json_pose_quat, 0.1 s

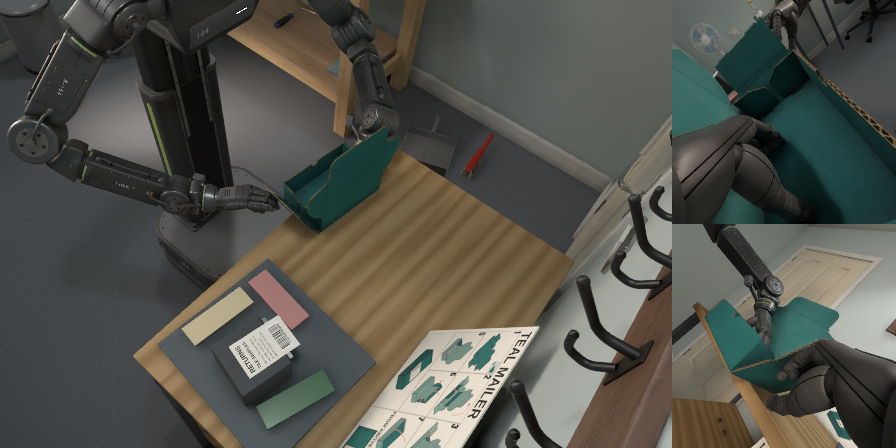R 386 -168 857, 55 43 -72, 50 52 69, 28, tips 13 29 106, 17 63 107, 3 75 106, -10 82 102, -23 82 89. L 484 24 834, 0 0 -100, -4 100 0, 71, tips 13 1 105, 17 -82 105, 2 -83 104, -11 -84 102, -24 -84 88. Base. Camera 928 -659 1868, -31 47 -83, 77 64 7
{"right": {"position": [0.386, -0.168, 0.857], "rotation": [0.180, 0.365, 0.853, 0.327], "gripper": 0.028, "thumb": [0.013, 0.029, 0.106], "index": [0.017, 0.063, 0.107], "middle": [0.003, 0.075, 0.106], "ring": [-0.010, 0.082, 0.102], "little": [-0.023, 0.082, 0.089]}, "left": {"position": [0.484, 0.024, 0.834], "rotation": [0.001, -0.022, 1.000, -0.001], "gripper": 0.071, "thumb": [0.013, 0.001, 0.105], "index": [0.017, -0.082, 0.105], "middle": [0.002, -0.083, 0.104], "ring": [-0.011, -0.084, 0.102], "little": [-0.024, -0.084, 0.088]}, "base": [0.000, 0.000, 0.000]}

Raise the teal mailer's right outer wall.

{"right": {"position": [0.399, -0.152, 0.869], "rotation": [0.183, 0.316, 0.871, 0.328], "gripper": 0.026, "thumb": [0.012, 0.011, 0.104], "index": [0.017, 0.068, 0.105], "middle": [0.003, 0.067, 0.105], "ring": [-0.010, 0.068, 0.102], "little": [-0.023, 0.073, 0.092]}, "left": {"position": [0.483, 0.027, 0.824], "rotation": [-0.003, -0.021, 1.000, 0.001], "gripper": 0.072, "thumb": [0.012, 0.003, 0.104], "index": [0.017, -0.082, 0.106], "middle": [0.003, -0.083, 0.106], "little": [-0.024, -0.083, 0.088]}}
